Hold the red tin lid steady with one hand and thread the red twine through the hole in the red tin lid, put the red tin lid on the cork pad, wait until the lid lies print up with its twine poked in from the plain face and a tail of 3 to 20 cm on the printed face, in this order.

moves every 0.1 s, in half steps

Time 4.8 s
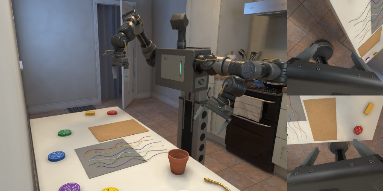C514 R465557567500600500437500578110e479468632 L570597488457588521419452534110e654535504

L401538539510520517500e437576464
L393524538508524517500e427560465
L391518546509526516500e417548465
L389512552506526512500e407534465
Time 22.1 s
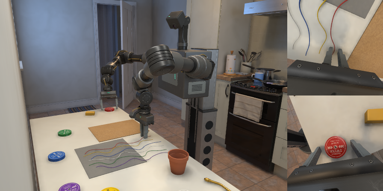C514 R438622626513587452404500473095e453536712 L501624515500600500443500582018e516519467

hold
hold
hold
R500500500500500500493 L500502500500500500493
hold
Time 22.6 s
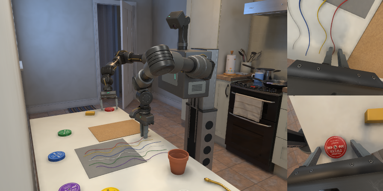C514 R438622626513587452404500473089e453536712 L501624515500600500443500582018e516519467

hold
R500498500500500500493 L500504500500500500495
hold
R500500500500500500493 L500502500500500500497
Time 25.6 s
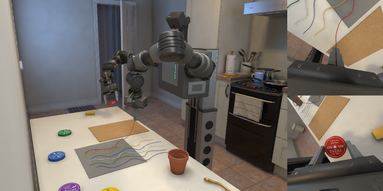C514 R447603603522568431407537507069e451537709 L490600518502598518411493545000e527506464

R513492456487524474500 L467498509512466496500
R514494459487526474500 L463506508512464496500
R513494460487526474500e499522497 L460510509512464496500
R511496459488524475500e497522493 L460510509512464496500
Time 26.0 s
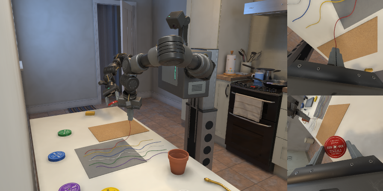C514 R450602594521558421419555519069e450542708 L482601519499597526402493521000e526510463

R511496459488524475500 L458510508512466496500
R511496459487526474500 L458512508512466496500
R513496460487526474500 L460512509512464496500e495518497
R513496460487524474500 L460510512512464496500
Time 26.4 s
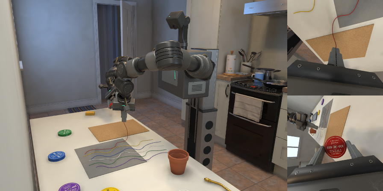C514 R452601586516547413435571527069e450549706 L473603521494594534400496495000e524515462

R513496460487524477500 L462510513512466496500
R510496461488524475500 L469514527511468498500
R510496461487526474500 L476514542511470498500
R510496461487526474500 L485512543508478498500
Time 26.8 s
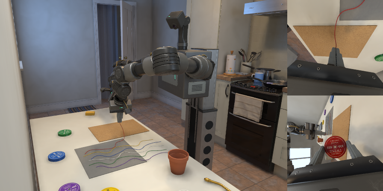C514 R455600577508537408455584530069e450556703 L467606527488591539404500473000e522520463

R512498462487526474500 L492508533506484499500
R510496461488524475500 L496504519
R510498461488524475500e498538474
R510496461488526475500e500542468
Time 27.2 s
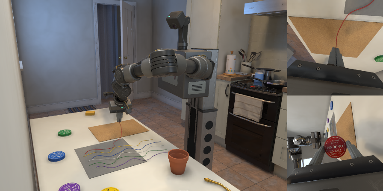C514 R457600569498529404476593529069e450565698 L466607530486591540405500468000e520522464

R510498461488526475500e503548468
R510502461487526474500e506556463
R510504461487526474500
R511508459485526475500
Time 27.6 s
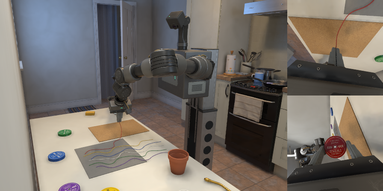C514 R459600561485522404499597523069e451575690 L466607530486591540405500468000e520522464

R511508459487524477500
R509510458488524475500
R509508462488524475500
R509508470489520480500
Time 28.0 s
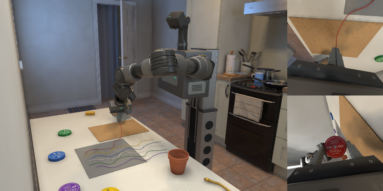C514 R461602553472518406520597513069e455589680 L466607530486591540405500468000e520522464

R506504480495514487500
R504502491497508493500
hold
R500500500
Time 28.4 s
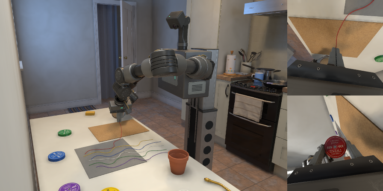C514 R461602551468518407525596510069e458595676 L466607530486591540405500468000e520522464

hold
hold
R500500500 L500500514498500499500
L500502532496502499500
L500502546494502498500
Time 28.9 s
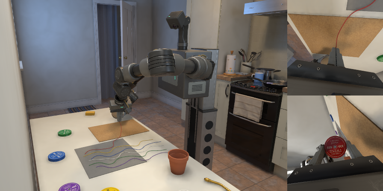C514 R461603551469518407524596510069e458595676 L466607534487591539405500469000e517522466

L498502549494502498500
L496498541496502499500
L497496529
L496494519
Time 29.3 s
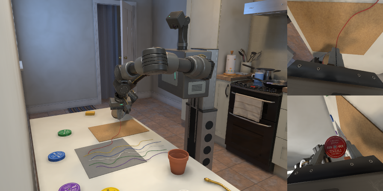C514 R461603551469518407525596510069e458595676 L465607542488592536405500470000e511521472

L495494514
L495494511
L497494512
L497494512500502500500
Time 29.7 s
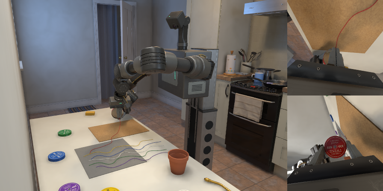C514 R461603551469518407525596510069e458595676 L465606544488592536405500470000e510520474

L495492514500506500500
L493492517500510500500
L492492519500514500500
L493494517500512500500
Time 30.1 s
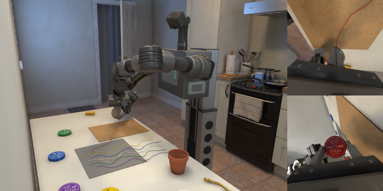C514 R461603551469518407525596510069e458595676 L463604548491592537403500477000e507519477

L495494514500510500500
L499496509
hold
hold
L500500500500502500500
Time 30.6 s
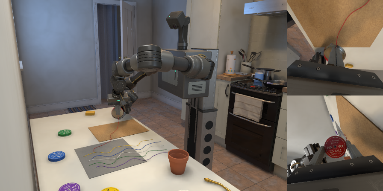C514 R461603551469518407525596510069e458595676 L463604549492592537402500480000e506518478

hold
R501502496 L499504497
R501508491 L500508493
R503514485e501506484 L503514485
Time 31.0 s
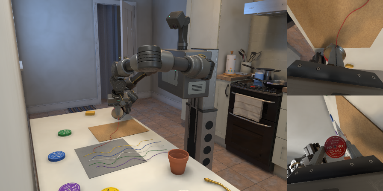C514 R461603550469518407525596510069e459595675 L463604549493593537402500481000e506519478

R505520479 L505520479
R505520479 L505520479e509506487
R504518483 L502516482500500500524
R503508492 L501508491
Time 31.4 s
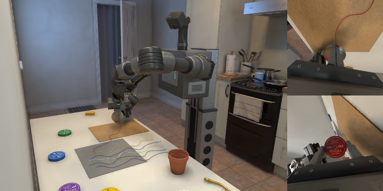C514 R462607546469518407525596510069e460598672 L463608545493592537402500481000e507520476

hold
hold
R500500500
L501500491
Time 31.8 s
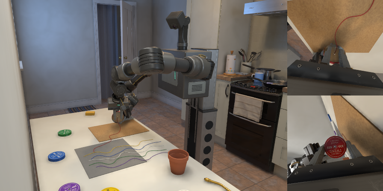C514 R462608546469518407525596510069e460598671 L463609544493592537402500481024e507521476

L502500482
R500500500502498504500 L504498469502500501500
R500502500507494507500 L507496458502502501500
R501504498513488513500 L505484455509508501500
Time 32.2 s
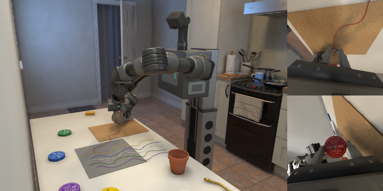C514 R462608546470519406521597514069e459597671 L465608538492592539402499482024e511521472

R501506498518482520500 L497472462517516500500
R502508501521478522500 L493470475520518499500
R502510501523478523500 L494476488517516500500
R502510501523480523500e464442492 L496486499512512501500
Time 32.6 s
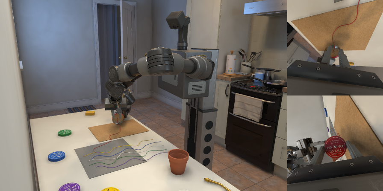C514 R463610546480529406502596529069e452588672 L463603533497586550400501494024e517521467

R500508500522480525500e465440488 L498496506507508500500
R500508500523478523500 L500502510504504501500
R500508500523478523500 L500504510504504501500
R502506501523480523500 L499502512504504501500
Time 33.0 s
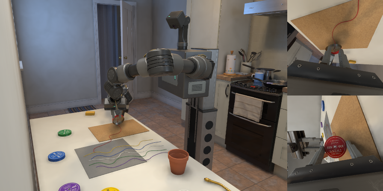C514 R463611546488540409480589542069e446576669 L463603535499584554400500497024e516522467

R502506501522480525500 L499500512504504501500
R502508501522478525500 L499500512504504501500
R500508500523478523500 L499502509503504499500
R500506500523478523500 L499502509503504499500
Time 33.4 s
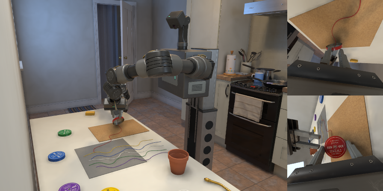C514 R463613546493552415459576550069e441566664 L463603537501583556400500500024e515523468

R502508501523480523500 L499502509506504499500
R502510501523480523500e484444460 L499502512506504499500
R500510500522480525500 L499502512504504501500
R500508500522478525500 L499502512504504501500
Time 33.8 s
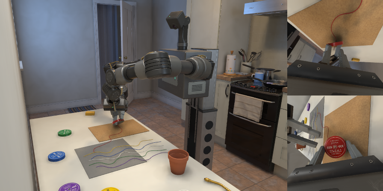C514 R463615546495563423439559553069e438555656 L463604539502581559400500503024e514525468

R502508501523478523500 L499500509504504501500
R501510503523480523500 L500500510504504501500
R499510502522480525500 L500502510504504501500
R499508502523480526500 L499502509
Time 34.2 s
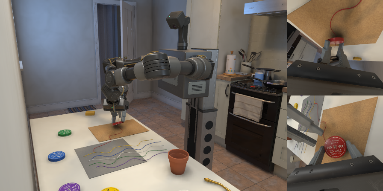C514 R463617547494573432423539550069e438547648 L463604541504579561400500506024e513526469

R499506502525480524500e502448443 L498502506503502499500
R502504501523480523500 L499500504
R500504500523480523500 L502500501
R500504500522480525500
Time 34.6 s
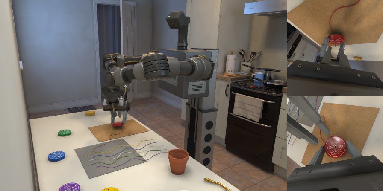C514 R463618547489582444411517542069e439538637 L462604542504579562400500507024e513526469

R499504502522480525500
R501502503518482520500
R500502500514486515500
R500500500509492508500e510478475
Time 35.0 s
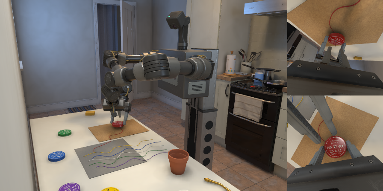C514 R463619547484586452405501532069e442532628 L462604542504579562400500507024e513526469

hold
hold
hold
L500506507500494500500
L500512514500486500500
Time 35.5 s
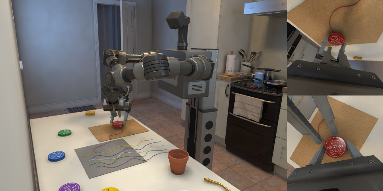C514 R462618547484587453405500532069e443530626 L462604542504579562400500505024e513527469

L503522524500476500500
L501526530500470500500
L503528531500472500500
L501528527500476500500
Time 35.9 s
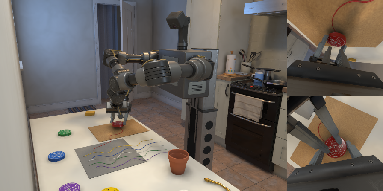C514 R463618547484587453405500532069e443530626 L463609547493579561401501487024e514533467

L498524520
L499522516
L498516511499498502500
L499512509
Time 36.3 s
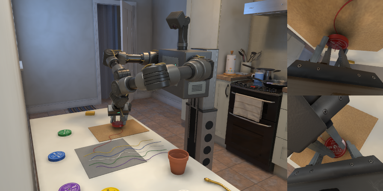C514 R462618547484587453405500532069e443530626 L462614551489579560402500481024e513537468

L499506504
hold
hold
L500500500500500500493
hold
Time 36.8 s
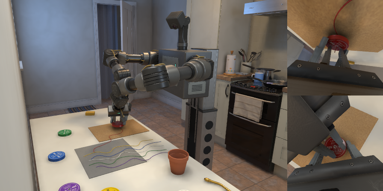C514 R462618547484587453405500532069e443530626 L462615551488579560402500481024e512537469

hold
L500498500500500500493
hold
L500498500500500500496
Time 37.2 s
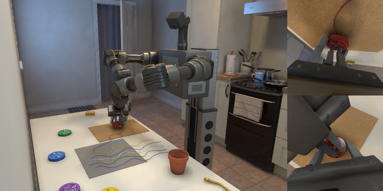C514 R462618547484587453405500532069e443530626 L462615551488579560402500481004e512537469

hold
L500500500500500500497
hold
L501498498
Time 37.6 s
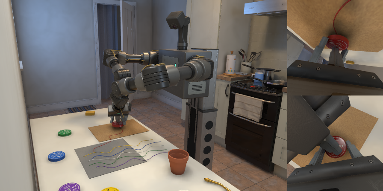C514 R462618547484587453405500532069e443530626 L462615551488579560402500481000e512537469

L501492498
L502486494
L503482492e505478496
L503478485e510476490
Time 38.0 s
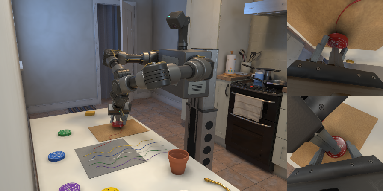C514 R462618547484587453405500532069e443530626 L462612550488579560402500481000e513535468

L504478481
L504482481
L502488487
L502494494
